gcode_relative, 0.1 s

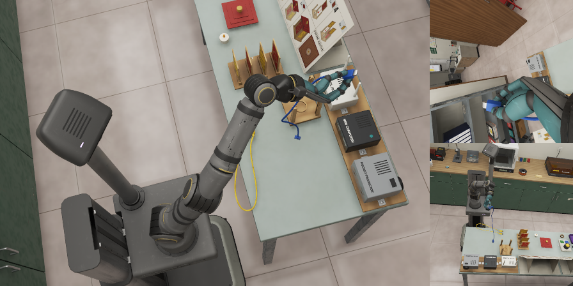R 596 144 633, 93 30 20, 32 -44 -84, 7, tips 13 29 104, 20 48 105, 5 49 106. Base. Camera 234 -358 1705, 2 37 -93, 97 -24 -8

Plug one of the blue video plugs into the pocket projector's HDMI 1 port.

G91 G1 X0.0 Y0.0 Z0.0 A0.0 B0.0 C0.0 S0.0
